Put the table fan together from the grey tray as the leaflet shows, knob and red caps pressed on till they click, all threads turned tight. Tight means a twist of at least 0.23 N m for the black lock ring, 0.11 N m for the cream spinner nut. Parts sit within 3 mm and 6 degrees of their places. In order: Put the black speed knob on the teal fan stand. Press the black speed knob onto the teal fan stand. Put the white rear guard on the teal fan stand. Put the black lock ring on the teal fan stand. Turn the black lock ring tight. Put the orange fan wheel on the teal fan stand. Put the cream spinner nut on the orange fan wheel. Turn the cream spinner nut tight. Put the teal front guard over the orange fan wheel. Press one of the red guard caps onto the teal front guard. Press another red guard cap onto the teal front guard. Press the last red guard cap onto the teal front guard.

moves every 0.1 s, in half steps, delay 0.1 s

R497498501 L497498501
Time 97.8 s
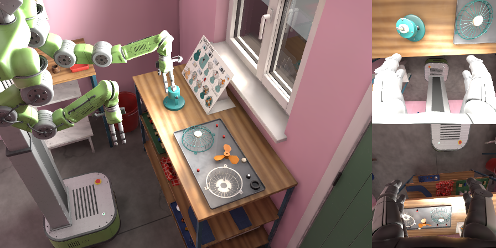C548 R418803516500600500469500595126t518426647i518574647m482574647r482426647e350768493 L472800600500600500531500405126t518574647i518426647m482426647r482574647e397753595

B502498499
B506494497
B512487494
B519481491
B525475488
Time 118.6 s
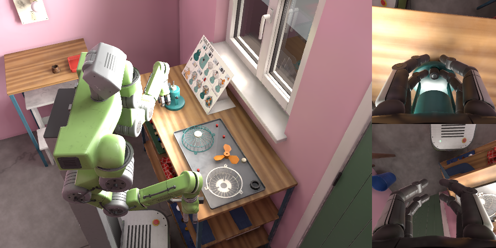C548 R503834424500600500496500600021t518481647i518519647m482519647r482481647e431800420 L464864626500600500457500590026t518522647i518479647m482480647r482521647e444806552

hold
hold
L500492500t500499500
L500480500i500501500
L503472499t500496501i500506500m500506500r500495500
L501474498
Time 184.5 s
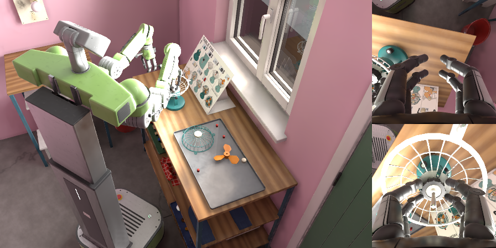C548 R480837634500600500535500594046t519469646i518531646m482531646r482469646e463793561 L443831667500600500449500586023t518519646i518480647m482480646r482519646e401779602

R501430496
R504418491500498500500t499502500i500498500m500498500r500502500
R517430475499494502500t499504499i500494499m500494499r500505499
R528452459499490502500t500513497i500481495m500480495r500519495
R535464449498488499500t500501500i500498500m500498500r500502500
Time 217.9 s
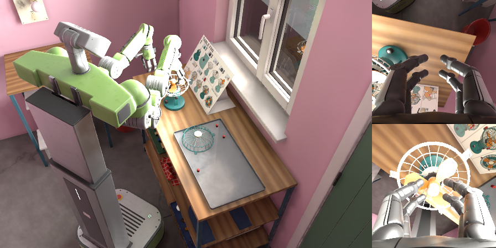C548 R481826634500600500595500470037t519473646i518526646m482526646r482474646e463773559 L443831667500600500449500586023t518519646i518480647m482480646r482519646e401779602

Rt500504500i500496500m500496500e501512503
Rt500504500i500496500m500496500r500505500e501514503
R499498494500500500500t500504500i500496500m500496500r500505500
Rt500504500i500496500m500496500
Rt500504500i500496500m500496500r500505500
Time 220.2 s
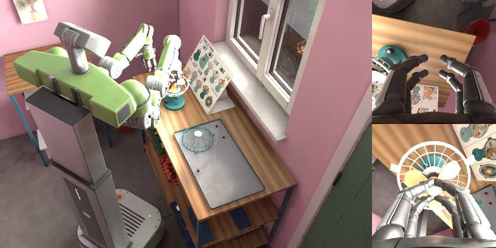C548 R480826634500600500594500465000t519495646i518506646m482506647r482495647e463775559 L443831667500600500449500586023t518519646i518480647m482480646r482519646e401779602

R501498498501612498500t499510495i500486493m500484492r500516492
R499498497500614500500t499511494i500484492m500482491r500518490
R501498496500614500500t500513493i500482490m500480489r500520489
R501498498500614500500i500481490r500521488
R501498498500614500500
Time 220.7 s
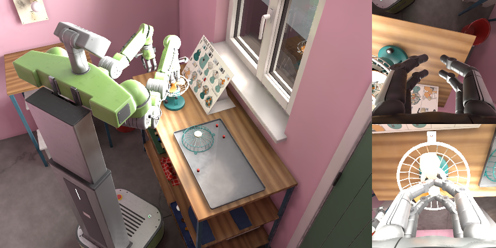C548 R480826634500600500514500401000t519495646i518506646m482506647r482496647e463780560 L443831667500600500449500586023t518519646i518480647m482480646r482519646e401779602

R501498496500614500500
R501498496501612498500
R502498497500612500500
R502498497500614500500
R502498497500614500500
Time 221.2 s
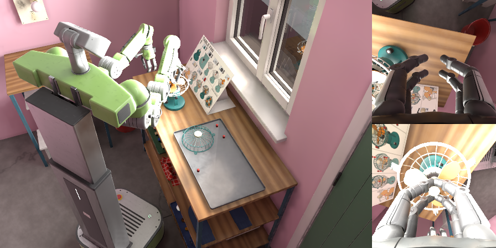C548 R480826634500600500419500441000t519495646i518506646m482506647r482496647e464785561 L443831667500600500449500586023t518519646i518480647m482480646r482519646e401779602

R501498496500612500500r500520489
R501498496500614500500
R501498496500614500500
R501498496500614500500
R501498496500612500500
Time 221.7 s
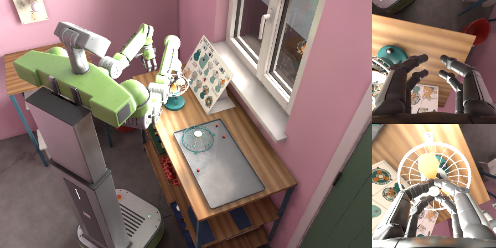C548 R480826634500600500410500544000t519495646i518506646m482506647r482496647e464788562 L443831667500600500449500586023t518519646i518480647m482480646r482519646e401779602

R501498496500614500500
R502498497500614500500
R501498496500612500500
R501498496501614498500m500480489
R501496496503588499500
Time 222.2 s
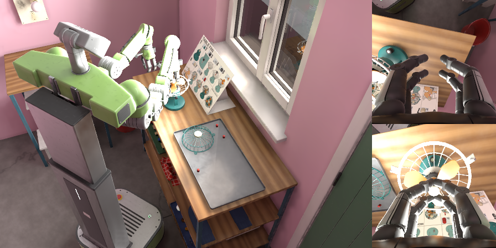C548 R480826634500600500485500599000t519495646i518506646m482506647r482496647e464790563 L443831667500600500449500586023t518519646i518480647m482480646r482519646e401779602

R501496496502542501500
hold
R501498496500500500500
hold
hold
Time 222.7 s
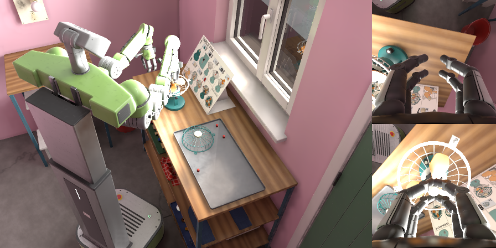C548 R480826634500600500525500597000t519495646i518506646m482506646r482496647e464790563 L443831667500600500449500586023t518519646i518480647m482480646r482519646e401779602

Rt499511494i500484491m500483490r500517490
Rt499501497i500495496m500494495r500505495
Rt499491500i500508500m500507499r500492499
R501496496t500488501i500512501m500512501r500487500
Ri500512502
Rt500494501i500509501r500490501
Ri500503500r500496500
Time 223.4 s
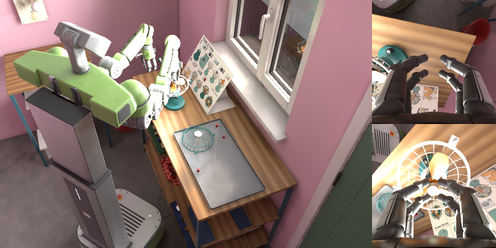C548 R481826634500600500525500597018t519483647i518517647m482517647r482483646e464790563 L443831667500600500449500586023t518519646i518480647m482480646r482519646e401779602

Ri500501500m500501500r500499500
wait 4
R500496493
hold
hold
hold
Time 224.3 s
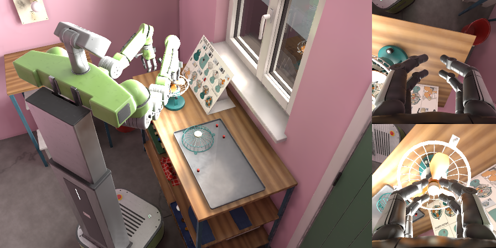C548 R481826634500600500525500597020t518482647i518518647m482518647r482482646e464790563 L443831667500600500449500586023t518519646i518480647m482480646r482519646e401779602

R499498494500452500500
R499496494500404500500
R499496494500388500500
R499496494500386500500
R499498494500386500500
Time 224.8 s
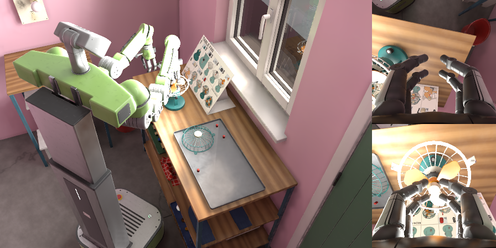C548 R480826634500600500449500586020t518482647i518518647m482518647r482482646e464789562 L443831667500600500449500586023t518519646i518480647m482480646r482519646e401779602

R501498496500386500500
R501498496500386500500
R501498496501386498500
R499498494501388498500
R498496496500388500500
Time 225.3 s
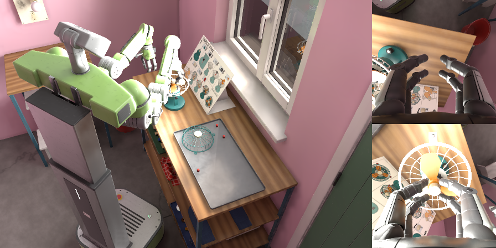C548 R481826634500600500400500495020t518482647i518518647m482518647r482482646e464787561 L443831667500600500449500586023t518519646i518480647m482480646r482519646e401779602

R499498497500386500500
R501498496500386500500
R501498496500386500500
R499496497500388500500
R498498496500388500500
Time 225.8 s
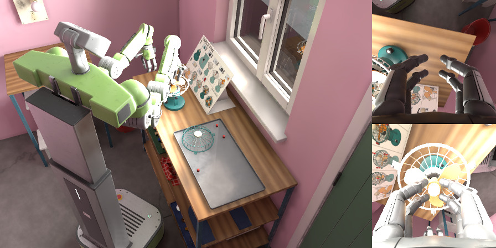C548 R480826634500600500457500410020t518482647i518518647m482518647r482482646e464782560 L443831667500600500449500586023t518519646i518480647m482480646r482519646e401779602

R499498494501386498500
R501498496501386498500
R499498497500386500500
R499500497500388500500
R499498497500388500500
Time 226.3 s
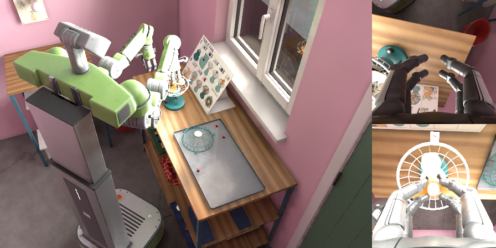C548 R480826634500600500560500420020t518482647i518518647m482518647r482482646e463778559 L443831667500600500449500586023t518519646i518480647m482480646r482519646e401779602

R501498496500386500500
R499496497502394501500t500503500i500497500m500497500r500502501
R499498497500436500500t500506500i500495500m500495500r500504501
R501498496500478500500i500495500m500495500r500504500
Rt500506500i500495500m500495500r500506500
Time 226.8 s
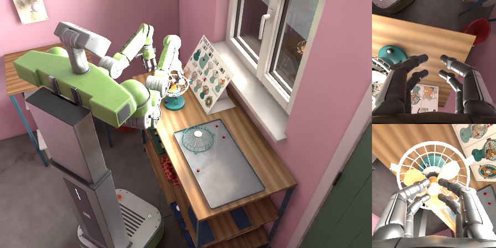C548 R480826634500600500598500480012t519487647i518514647m482514647r482485647e463774558 L443831667500600500449500586023t518519646i518480647m482480646r482519646e401779602

Rt500506500i500495500m500495500r500506500
Rt500506500i500495500m500495500r500505500
Rt500506500i500495500m500495500r500506500
Ri500495500m500495500r500506500
Rt500503499i500498499m500498499r500502499
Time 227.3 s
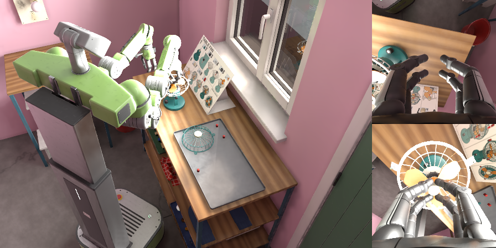C548 R480826634500600500598500480000t519493648i518509647m482508647r482491647e463774558 L443831667500600500449500586023t518519646i518480647m482480646r482519646e401779602

Rt500507496i500492496m500493496r500508496
Rt500510494i500487493m500488493r500512493
Rt500511494i500486493m500486493r500514493
R501498496500508500500t499512495i500484493m500485494r500515493
R501498496500548500500t499510496i500487494m500488495r500513494
R501498496500590500500
R501498496500610500500i500486494m500487494r500514494
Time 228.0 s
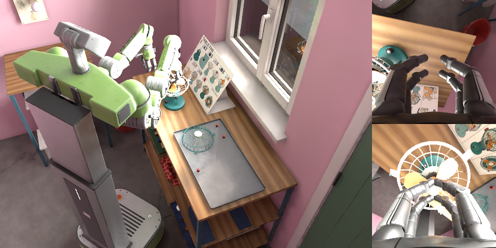C548 R480826634500600500585500447000t519495647i518506646m482505646r482494646e463776559 L443831667500600500449500586023t518519646i518480647m482480646r482519646e401779602

R501498496500614500500t500512494i500484492m500485492r500516492
R501498496500614500500t500513493i500482491m500483491r500518491
R499498497500612500500t500514492i500481490m500482490r500519490
R499498497501614498500t499514493m500482491
R501498496501614498500r500518490
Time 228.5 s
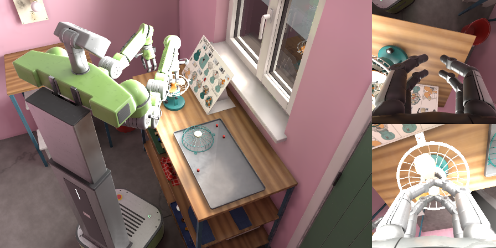C548 R480826634500600500504500400000t519496646i518506646m482505646r482495646e463780560 L443831667500600500449500586023t518519646i518480647m482480646r482519646e401779602

R502498497500614500500
R502498497500614500500
R502498497500612500500
R502498497500612500500
R501498496500614500500
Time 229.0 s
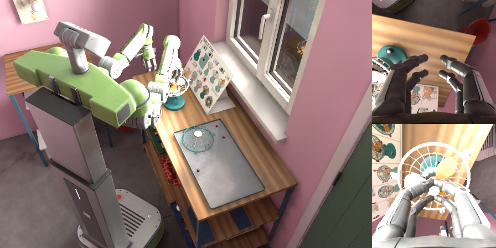C548 R480826634500600500414500449000t519496646i518506646m482505646r482495646e463785561 L442831667500600500448500586023t518519646i518480647m482480646r482519646e401779602

R502498494500614500500
R503498495500614500500
R502498494500614500500
R502498494500614500500
R501498496502614501500
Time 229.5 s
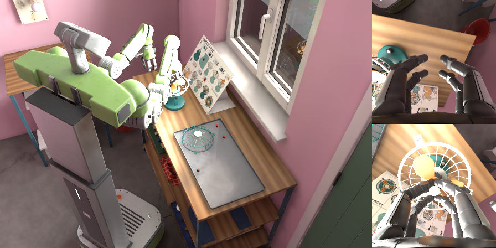C548 R480826634500600500421500562000t519496646i518506646m482505646r482495646e464789562 L443831667500600500449500586023t518519646i518480647m482480646r482519646e401779602

R501498496502614501500
R501498496500614500500
R501498496500612500500
R501498496500604500500t500513493i500482491m500482491
R502498494500566500500t500507495i500489494m500489494r500511494
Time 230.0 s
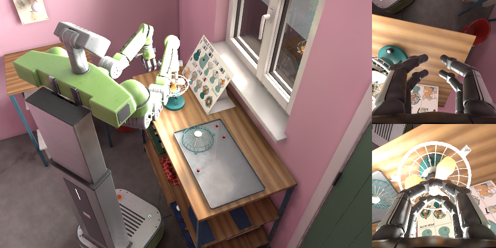C548 R480826634500600500506500600000t519496646i518506646m482505646r482495646e464790563 L443831667500600500449500586023t518519646i518480647m482480646r482519646e401779602

R502498494500522500500t500496499i500502499m500502499r500498499
Rt499488501i500511501m500511501r500489501
Rt499488501i500512501m500512501r500488501
Rt500490501i500511502
Rt500496500
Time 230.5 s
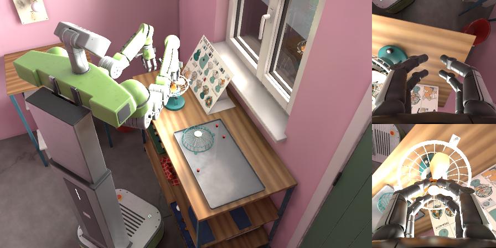C548 R481826634500600500525500597015t518484647i518515646m482515646r482485646e464790563 L443831667500600500449500586023t518519646i518480647m482480646r482519646e401779602

Ri500502500
hold
hold
R498498496500452500500
R498498496500404500500
R499498494500388500500
